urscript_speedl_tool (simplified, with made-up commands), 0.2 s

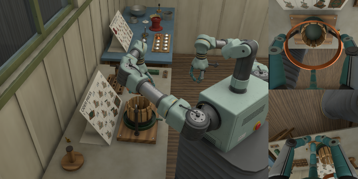R 355 879 1273, 0 100 0, -76 0 -65, 14, tips 0 -15 147, 13 8 147, -14 8 147. L 9 891 1249, 0 100 0, -37 0 93, 142, tips 0 85 144, 74 -42 144, -72 -41 146. Base. Camera 1926, -1 60 80, 100 2 0

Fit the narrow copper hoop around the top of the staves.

right: speedl(in_tool([-0.010, -0.001, 0.004, 0.00, 0.00, 0.00]), a=5)
right: rq_move(229)
right: set_thumb([0.000, 0.000, 0.000])
right: set_index([0.000, 0.000, 0.000])
right: set_middle([0.000, 0.000, 0.000])
left: speedl(in_tool([0.002, 0.010, 0.006, 0.00, 0.00, 0.00]), a=5)
left: rq_move(7)
left: set_thumb([0.000, 0.000, 0.000])
left: set_index([0.000, 0.000, 0.000])
left: set_middle([0.000, 0.000, 0.000])
set_base([0.016, 0.005, -0.01])
